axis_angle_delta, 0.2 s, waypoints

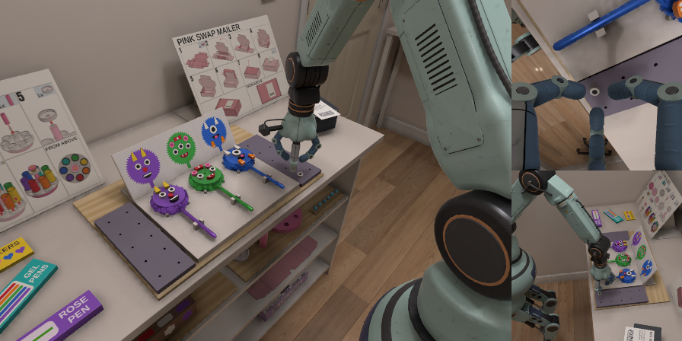R 387 -253 69, 0 1 -100, 45 -89 -1, 29, tips 0 -22 133, 19 11 133, -19 11 133. Base. Camera 60 393 606, 44 -65 -62, -80 -59 4

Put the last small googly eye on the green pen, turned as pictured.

position: -1.3 -1.6 -2.0; rotation: 0.00 0.00 1.00 0.5; gripper: 2.9; thumb: 0.0 0.0 0.0; index: 0.0 0.0 0.0; middle: 0.0 0.0 0.0
base: 0.0 0.0 0.0
